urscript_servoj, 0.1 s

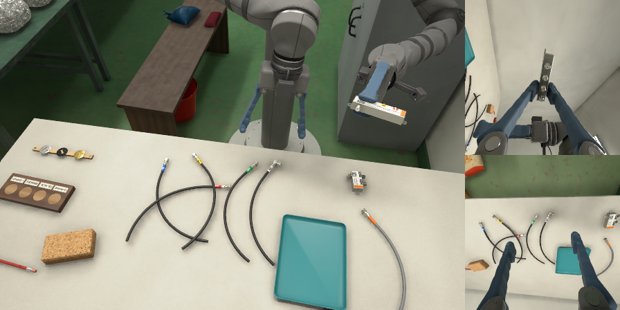R joints 91 0 -94 51 115 -105 78, 680 0 165, 16 -10 -98, -10 99 -12, 124. L joints 33 42 -44 105 -50 -25 20, 699 179 282, 90 -35 26, -24 9 97, 16. Camera 1228 13 753, -61 -13 -78, -16 99 -4
servoj([1.5915, 0.0072, -1.6396, 0.8963, 2.0152, -1.8264, 1.3648]) # right
rq_move(1) # right
servoj([0.5718, 0.7386, -0.7725, 1.8247, -0.8663, -0.4441, 0.3524]) # left
rq_move(221) # left

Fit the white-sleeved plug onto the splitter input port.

servoj([1.5511, -0.0088, -1.6757, 0.8423, 1.9837, -1.7316, 1.6589]) # right
servoj([0.5715, 0.7387, -0.7719, 1.8247, -0.8685, -0.4428, 0.3532]) # left
rq_move(254) # left
